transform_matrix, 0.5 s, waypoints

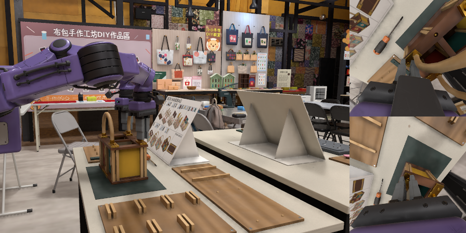R 510 -134 156, 0 0 -100, -87 -49 0, 14. L 519 65 155, 0 -1 -100, -87 -49 0, 14. Base. Camera 143 -1082 363, 46 88 -14, 89 -46 0
right matrix: 0.486 -0.874 -0.002 0.510 -0.874 -0.486 0.000 -0.134 -0.001 0.001 -1.000 0.156; gripper: 0.014
left matrix: 0.487 -0.873 -0.001 0.519 -0.873 -0.487 -0.006 0.065 0.005 0.004 -1.000 0.155; gripper: 0.014
base: 0.000 0.000 0.000

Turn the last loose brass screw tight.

right matrix: 0.501 -0.866 -0.001 0.509 -0.866 -0.501 -0.001 -0.133 0.001 0.001 -1.000 0.143
left matrix: 0.507 -0.862 0.004 0.516 -0.862 -0.507 0.002 0.066 0.000 -0.004 -1.000 0.143
base: 0.000 0.000 0.001
